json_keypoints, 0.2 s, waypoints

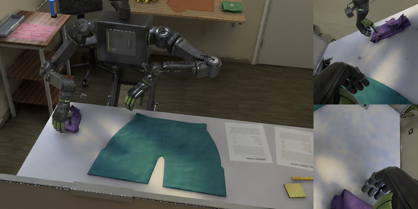R 484 -190 774, -19 4 -98, 97 -15 -19, 42, tips 15 18 124, 21 75 125, 4 76 125, -12 76 122, -27 77 109. L 360 141 885, 0 1 -100, -58 81 0, 49, tips 15 -15 124, 21 -79 125, 4 -79 125, -12 -79 122, -27 -81 110. Base. Camera 1849 489 2027, -79 -12 -60, -19 98 4
{"right": {"points": [506.3, -194.2, 892.0, 453.7, -185.0, 780.1, 514.3, -194.5, 768.3], "thumb": [15.0, 18.1, 124.3], "index": [21.1, 75.4, 125.1], "middle": [3.9, 75.7, 125.3], "ring": [-12.4, 75.8, 121.7], "little": [-27.4, 77.5, 109.4]}, "left": {"points": [359.5, 140.2, 1005.0, 339.8, 169.1, 885.1, 380.2, 112.7, 884.9], "thumb": [15.2, -14.7, 124.4], "index": [21.2, -79.2, 125.2], "middle": [4.2, -78.9, 125.0], "ring": [-12.3, -78.9, 121.7], "little": [-27.4, -80.7, 109.7]}, "base": [0.0, 0.0, 0.000]}

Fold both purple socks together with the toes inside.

{"right": {"points": [505.2, -193.8, 903.2, 453.5, -185.8, 790.8, 514.7, -194.4, 779.6], "thumb": [15.3, 17.6, 124.5], "index": [21.6, 75.1, 125.5], "middle": [3.9, 75.7, 125.4], "ring": [-12.1, 75.3, 121.9], "little": [-28.0, 76.7, 109.6]}, "left": {"points": [359.4, 140.2, 1005.0, 339.7, 169.1, 885.1, 380.2, 112.7, 885.0], "thumb": [15.2, -14.1, 124.5], "index": [21.3, -79.1, 125.3], "middle": [4.2, -78.8, 125.0], "ring": [-12.3, -79.1, 121.7], "little": [-27.9, -80.2, 109.6]}, "base": [-0.1, -0.2, 0.000]}
